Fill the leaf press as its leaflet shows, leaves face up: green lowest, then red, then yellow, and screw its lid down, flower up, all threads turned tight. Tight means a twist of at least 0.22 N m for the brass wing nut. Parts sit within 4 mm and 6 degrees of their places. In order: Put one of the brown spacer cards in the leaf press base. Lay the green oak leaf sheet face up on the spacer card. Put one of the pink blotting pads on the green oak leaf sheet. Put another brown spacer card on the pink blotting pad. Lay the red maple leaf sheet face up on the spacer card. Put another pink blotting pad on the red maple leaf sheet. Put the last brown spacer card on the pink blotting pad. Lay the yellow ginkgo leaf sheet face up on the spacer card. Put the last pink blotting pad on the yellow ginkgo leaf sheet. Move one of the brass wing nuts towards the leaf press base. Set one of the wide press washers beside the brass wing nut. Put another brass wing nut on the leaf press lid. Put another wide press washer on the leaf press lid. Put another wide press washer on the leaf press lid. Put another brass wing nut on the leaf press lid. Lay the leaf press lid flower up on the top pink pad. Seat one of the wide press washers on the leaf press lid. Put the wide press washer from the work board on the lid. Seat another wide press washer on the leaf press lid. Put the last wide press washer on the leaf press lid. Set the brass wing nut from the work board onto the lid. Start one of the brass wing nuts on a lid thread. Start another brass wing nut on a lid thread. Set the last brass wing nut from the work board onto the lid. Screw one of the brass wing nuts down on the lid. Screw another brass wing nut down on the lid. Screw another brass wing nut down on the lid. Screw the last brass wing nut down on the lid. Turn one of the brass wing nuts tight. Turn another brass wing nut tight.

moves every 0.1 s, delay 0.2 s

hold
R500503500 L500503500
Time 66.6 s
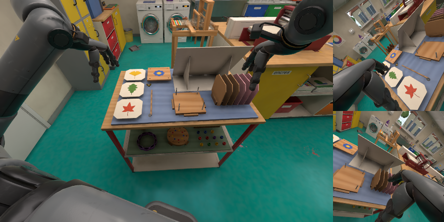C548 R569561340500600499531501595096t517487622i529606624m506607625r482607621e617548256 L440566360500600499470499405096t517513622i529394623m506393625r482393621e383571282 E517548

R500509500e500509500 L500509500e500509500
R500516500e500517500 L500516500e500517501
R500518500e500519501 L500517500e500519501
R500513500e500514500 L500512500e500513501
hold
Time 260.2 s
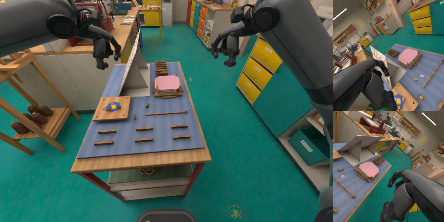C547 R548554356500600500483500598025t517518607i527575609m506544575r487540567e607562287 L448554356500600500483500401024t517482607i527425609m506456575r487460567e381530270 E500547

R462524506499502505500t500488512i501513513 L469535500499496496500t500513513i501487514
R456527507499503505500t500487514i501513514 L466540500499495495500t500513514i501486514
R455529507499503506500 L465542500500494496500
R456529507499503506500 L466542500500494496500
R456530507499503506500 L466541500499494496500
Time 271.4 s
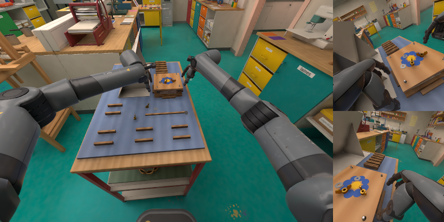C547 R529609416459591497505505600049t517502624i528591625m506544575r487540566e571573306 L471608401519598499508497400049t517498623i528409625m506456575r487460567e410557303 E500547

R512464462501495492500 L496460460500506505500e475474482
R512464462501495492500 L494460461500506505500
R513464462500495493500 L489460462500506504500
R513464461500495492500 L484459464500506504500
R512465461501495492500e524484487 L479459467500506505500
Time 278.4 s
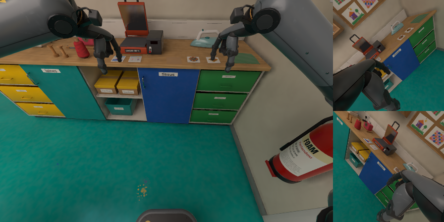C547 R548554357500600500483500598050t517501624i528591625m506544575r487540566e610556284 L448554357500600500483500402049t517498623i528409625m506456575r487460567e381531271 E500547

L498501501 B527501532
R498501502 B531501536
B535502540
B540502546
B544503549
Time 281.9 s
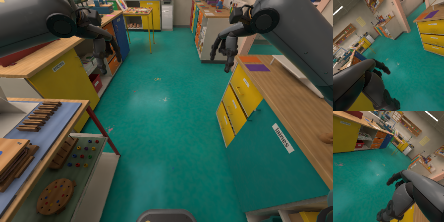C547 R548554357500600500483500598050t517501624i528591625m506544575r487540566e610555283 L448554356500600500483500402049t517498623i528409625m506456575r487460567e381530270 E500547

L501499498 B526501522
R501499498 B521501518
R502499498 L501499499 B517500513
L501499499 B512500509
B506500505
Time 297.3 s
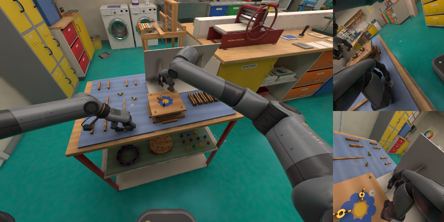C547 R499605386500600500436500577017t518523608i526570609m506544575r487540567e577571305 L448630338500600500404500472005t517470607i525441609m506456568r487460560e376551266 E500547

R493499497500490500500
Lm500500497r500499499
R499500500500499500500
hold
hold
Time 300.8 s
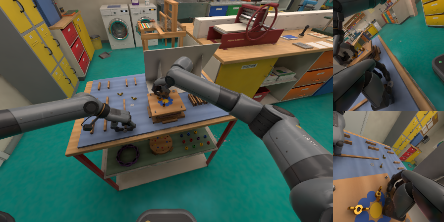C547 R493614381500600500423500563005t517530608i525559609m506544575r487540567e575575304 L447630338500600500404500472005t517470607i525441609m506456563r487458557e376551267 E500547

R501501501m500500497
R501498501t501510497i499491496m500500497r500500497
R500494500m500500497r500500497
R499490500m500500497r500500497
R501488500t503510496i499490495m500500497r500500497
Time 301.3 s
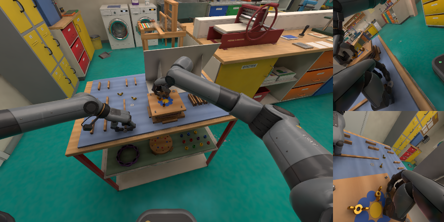C547 R493614381500600500423500563005t516530607i525559609m506544571r487540563e575574304 L448630338500600500404500472005t517470607i525441609m506456563r487458557e376551266 E500547

R506485496499500498500
R513484491498500497500m500500497r500501497
R523490483495500494500
R532498477493500492500m500500497
R536500475493500491500m500501498r500501499
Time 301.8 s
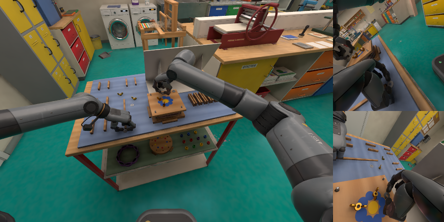C547 R496607379502600499423503563004t516530608i525559609m506544567r487541559e578571304 L448630338500600500404500472005t517470607i525441609m506456563r487458557e376551266 E500547

R536501475493500491500
R530501478493500493500
R523501483494500494500
R514501490496500496500
R506501496
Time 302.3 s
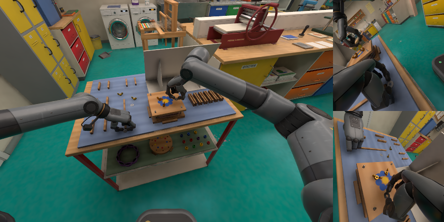C547 R514606366517598487424521562004t516530608i525559609m506545564r487542557e590569299 L447630338500600500404500472005t517470607i525442609m506456563r487458557e376551266 E500547

R502501499
hold
hold
hold
R499504498e502499499
R499508496e503500498
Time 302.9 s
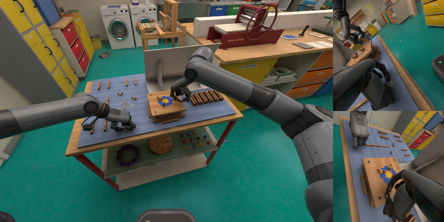C547 R518606363520597484425526561004t516530608i525559609m506545564r487542557e592568298 L447630338500600500404500472005t517470607i525441609m506456563r487458557e376551266 E500547

R500510495
R501510496
R500508498
R500506499
R500505500
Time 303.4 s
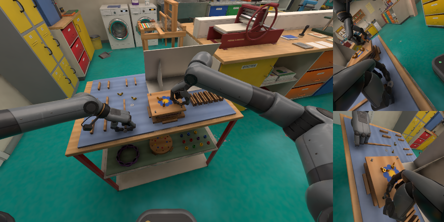C547 R518610360520597484425526561004t516530608i525559609m506545564r487542557e594569297 L447630338500600500404500472005t517470607i525441609m506456563r487458557e376551266 E500547

R500503500
R501503500
R502503499
R503502498t504510495r500501499
R503502498
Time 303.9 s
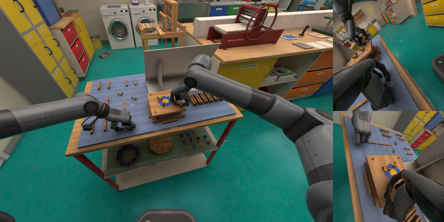C547 R518612360520597484425526561005t516530608i525558609m506545564r487542557e594570296 L447630338500600500404500472005t517470607i525441609m506456563r487458557e376551267 E500547

hold
R500501500
R499502500
R499502501
hold
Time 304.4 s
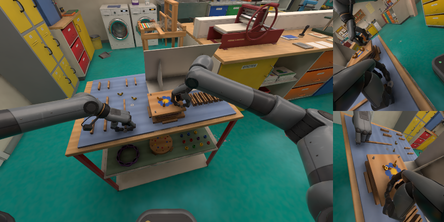C547 R519613360520597484425526561004t517531608i525559610m506545564r486543556e595570296 L448630338500600500404500472005t517470607i525441609m506456563r487458557e376551266 E500547

hold
R500501500504500504500
R501502500508500509500
R502502499509500512500
R502501499509500511500
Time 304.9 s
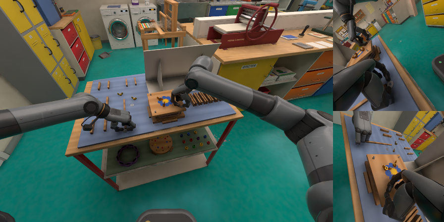C547 R518613360518597486425523562005t517530608i525559610m506545564r486543556e596571295 L448630338500600500404500472005t517470607i525441609m506456563r487458557e376551266 E500547

R501503500507500508500 Lt502491497i499510495m500499500r500499499
R500505500504499505500
hold
R500503500500500501500
hold
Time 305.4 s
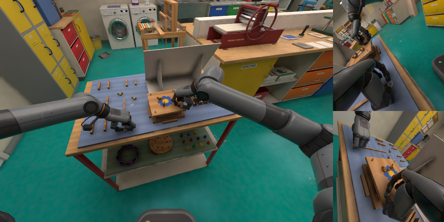C547 R518614360501600500422501563005t517530608i525558609m506545564r486543556e603576286 L447630338500600500404500472005t517470607i525442609m506455563r486457556e376551266 E500547

hold
Rt502505498i500495497 L500498500
Rt500500501i500499500 L500494500
Rt500499500i500501500 L500489500
Rt500498500i500502500 L501485501
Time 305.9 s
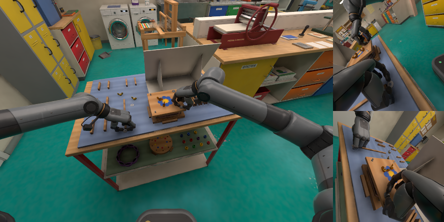C547 R518614360500600500422500563005t517530608i525558609m506545564r486543556e603576286 L447629338500600500404500472005t517470608i525442609m506455563r486457556e376551266 E500547

R500499500t500497500i500503500 L506480509500500501500
R500494500t500496501i500504501 L512476518499500503500t503490496
R500488500t500492500i501511500m500499504r500498504 L519475529498500505500
R501485500t500495500i501509500m500499507r500497506 L524476538498500506500
R507480501500503500500t500498500m500499507r500498508 L526478541499500507500
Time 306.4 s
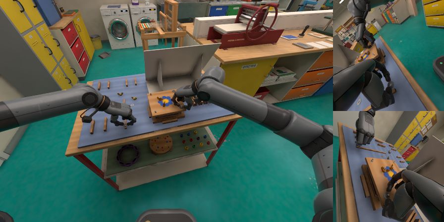C547 R518613360500600500422500563009t517527608i525561609m506545564r486543556e603575286 L450620342498600500404498472005t517471608i525442609m506455563r486457556e377549269 E500547

R516476500500506500500m500500506 L527480542499500507500
R528475500500510500500m500500504r500500504 L528484542499500507500
R539476500500514500500m500500503 L530487543499500507500e544497542
R544478500499516500500r500500502e522482478 L529492543499500507500
R545477500499516500500e520479478 L529495544499500506500
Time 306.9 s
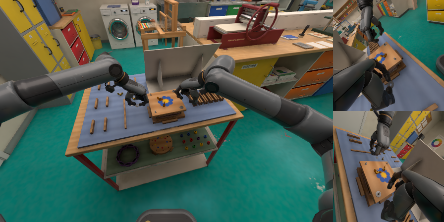C547 R525602360500600500428500570017t517523608i526570609m506544573r487540565e607570284 L464609364486599496405486472005t518471608i525443609m506455563r486457556e394553291 E500547

R544477500500515500500e518480477 L525498537499500505500
R542479500500515500500e516481477 L518499529500500504500
R536481500500513500500 L510499518501500503500
R527485500499510500500 L504500508
R515491500499506500500
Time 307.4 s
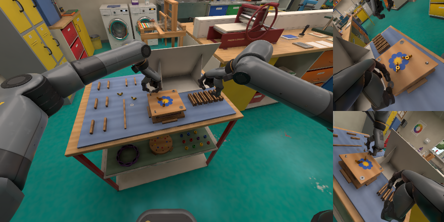C547 R549590360500600500452500588017t517523608i526570609m506543575r487540567e618560271 L477606384476597492407475473005t518471608i525443609m506455563r486457556e421551308 E500547

R507496500500503499500
R502499500
hold
hold
hold
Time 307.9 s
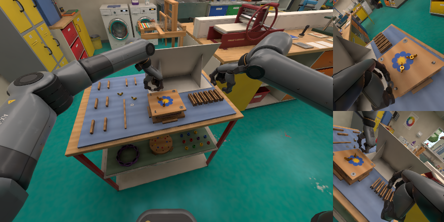C547 R557585360500600500461500592017t517523608i526570609m506543575r487540567e620556267 L478606386475597493407474473005t518471608i525443609m506455563r486457556e424551309 E500547

L496500502500496500500
L494499504500492500500
L495499504500494500500
hold
L500500500500499500500
hold
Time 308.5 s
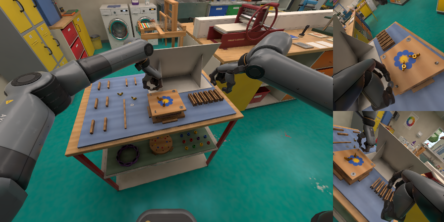C547 R557585360500600500461500592017t517523608i526570609m506543575r487540567e620556267 L477606388476597491410474466005t518471608i525443609m506455563r486457556e423551309 E500547

hold
L499504499
L499509498t502489495i499508496
L500511497
L500510497500501499500
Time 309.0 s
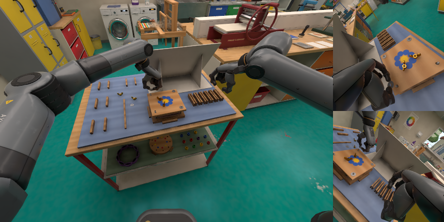C547 R557585360500600500461500592017t517523608i526570609m506543575r487540567e620556267 L476607387476597491410474465005t518471608i525443609m506455563r486457556e423551309 E500547

L500507498
L500505500500500500500
L500504500
L500503500
L499503499
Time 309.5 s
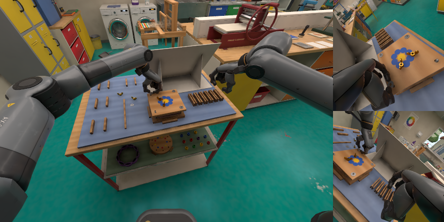C547 R557585360500600500461500592017t517523608i526570609m506543575r487540567e620556267 L476611387476597491410475466005t517470608i525442610m506455563r486457556e422553308 E500547

L497503499
L496502499
L496502498t502494498i499506496r500500501
Lt502497499i500504497m500501502r500501502
L499503500m500501504r500502503
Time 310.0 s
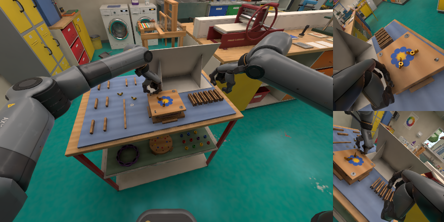C547 R557585360500600500461500592017t517523608i526570609m506543575r487540567e620556267 L476612386476597491410474466004t517469607i525442610m506455563r486457556e421554308 E500547

L501502501
L502501500m500500503r500501503
L501501500t500496499m500500502
Lt500494498i500505498
hold
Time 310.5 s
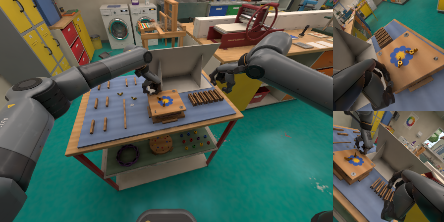C547 R557585360500600500461500592017t517523608i526570609m506543575r487540567e620556267 L476613386476597491410474466004t518470608i525443608m506456567r487459560e421554308 E500547

hold
L499501500502500494500t501492497i500506497m500500498r500499499
L498502499504500488500
L498501499505500486500t501490496i499507496m500500498r500499498
L498501499505500486500
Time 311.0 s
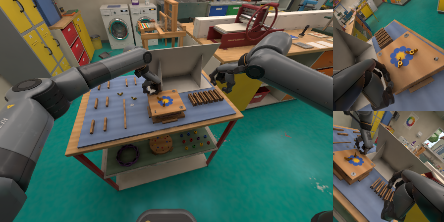C547 R557585360500600500461500592017t517523608i526570609m506543575r487540567e619556267 L476613386480598492409478465004t517470608i525443609m506456568r487459561e419555307 E500547

L499502499504500490500t502489496i499509496m500499498r500500498
L499503500502500494500
L500503500501500497500
Li499509494m500500499r500499498
hold
